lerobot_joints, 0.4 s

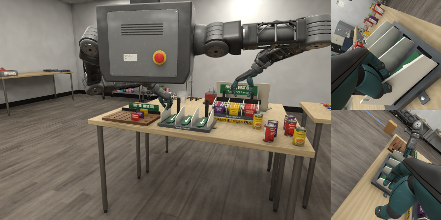R joints 50 98 -63 113 -53 64 102, 372 -398 237, 0 0 -100, 14 99 0, 49, tips 15 15 124, 21 79 126, 4 79 125, -13 79 122. L joints 41 31 -54 88 76 -56 -74, 558 48 99, 38 -11 -92, 20 98 -3, 0, tips 15 -40 124, 24 -53 125, 6 -53 125, -10 -43 56. Torso joints 397. Base. Camera -834 -244 431, 95 21 -24, 21 -98 0
{"right_j1.pos": 50.3, "right_j2.pos": 97.8, "right_j3.pos": -62.8, "right_j4.pos": 113.4, "right_j5.pos": -53.1, "right_j6.pos": 64.4, "right_j7.pos": 102.3, "right_grip.pos": 51, "right_thumb_x.pos": 14.8, "right_thumb_y.pos": 15.1, "right_thumb_z.pos": 124.3, "right_index_x.pos": 20.6, "right_index_y.pos": 78.7, "right_index_z.pos": 125.6, "right_middle_x.pos": 3.9, "right_middle_y.pos": 78.6, "right_middle_z.pos": 125.2, "right_ring_x.pos": -12.9, "right_ring_y.pos": 78.7, "right_ring_z.pos": 122.0, "left_j1.pos": 41.2, "left_j2.pos": 30.7, "left_j3.pos": -54.4, "left_j4.pos": 88.3, "left_j5.pos": 75.9, "left_j6.pos": -56.1, "left_j7.pos": -73.7, "left_grip.pos": 0, "left_thumb_x.pos": 15.2, "left_thumb_y.pos": -40.1, "left_thumb_z.pos": 123.8, "left_index_x.pos": 24.3, "left_index_y.pos": -53.2, "left_index_z.pos": 124.7, "left_middle_x.pos": 6.3, "left_middle_y.pos": -53.3, "left_middle_z.pos": 124.9, "left_ring_x.pos": -10.1, "left_ring_y.pos": -43.0, "left_ring_z.pos": 55.7, "t1.pos": 397.0, "forward.pos": 0.0, "left.pos": 0.0, "turn_left.pos": 0.0}

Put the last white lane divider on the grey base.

{"right_j1.pos": 50.3, "right_j2.pos": 97.8, "right_j3.pos": -62.8, "right_j4.pos": 113.4, "right_j5.pos": -53.1, "right_j6.pos": 64.4, "right_j7.pos": 102.3, "right_grip.pos": 51, "right_thumb_x.pos": 14.7, "right_thumb_y.pos": 15.2, "right_thumb_z.pos": 124.3, "right_index_x.pos": 20.6, "right_index_y.pos": 78.5, "right_index_z.pos": 125.6, "right_middle_x.pos": 4.0, "right_middle_y.pos": 78.5, "right_middle_z.pos": 125.3, "right_ring_x.pos": -12.9, "right_ring_y.pos": 78.6, "right_ring_z.pos": 122.0, "left_j1.pos": 40.7, "left_j2.pos": 30.3, "left_j3.pos": -54.6, "left_j4.pos": 87.7, "left_j5.pos": 75.6, "left_j6.pos": -55.5, "left_j7.pos": -74.3, "left_grip.pos": 0, "left_thumb_x.pos": 21.2, "left_thumb_y.pos": -80.9, "left_thumb_z.pos": 97.9, "left_index_x.pos": 18.5, "left_index_y.pos": -32.6, "left_index_z.pos": 113.5, "left_middle_x.pos": 4.0, "left_middle_y.pos": -30.3, "left_middle_z.pos": 109.9, "left_ring_x.pos": -10.0, "left_ring_y.pos": -42.6, "left_ring_z.pos": 56.0, "t1.pos": 397.0, "forward.pos": 0.0, "left.pos": 0.0, "turn_left.pos": 0.0}
